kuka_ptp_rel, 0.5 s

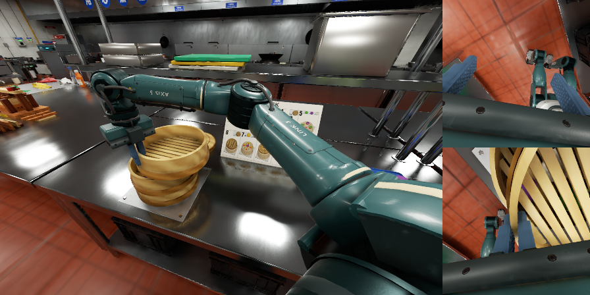R joints 101 11 -90 67 -80 97 -140, 530 -30 1002, -2 1 -100, 29 -96 -2, 7. L joints -4 136 19 85 135 -103 11, 372 403 1208, 0 0 -100, 0 -100 0, 110. Torso joints 336. Base. Head -32 34. Camera 105 -47 1283, 70 -44 -56, -53 -85 0

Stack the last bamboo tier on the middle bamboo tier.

R: PTP_REL {A1 -0.55, A2 -10.08, A3 -0.32, A4 -16.41, A5 -0.90, A6 0.56, A7 -7.82}
R: GRIP(0.0)
